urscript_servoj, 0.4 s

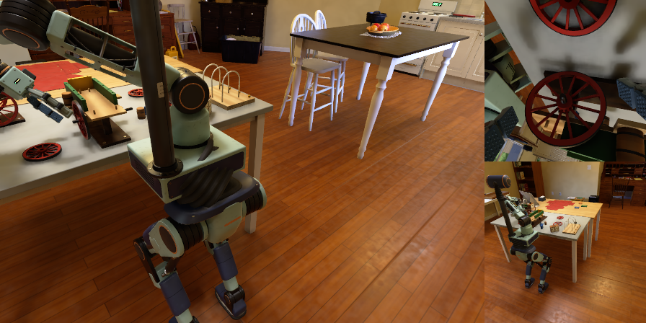R joints -80 57 -58 80 20 100 97, 344 259 917, -29 -60 -75, 90 8 -42, 138. Torso joints 271. Base. Camera -664 394 1320, 63 -56 -54, -65 -76 3
servoj([-1.3942, 0.9924, -1.0060, 1.4007, 0.3453, 1.7394, 1.6941])
rq_move(0)
set_torso([0.271])
set_base([0.000, 0.000, 0.0000])

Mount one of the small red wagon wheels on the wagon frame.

servoj([-1.2502, 0.9015, -0.8941, 1.3666, 0.4772, 1.7354, 1.4130])
rq_move(32)
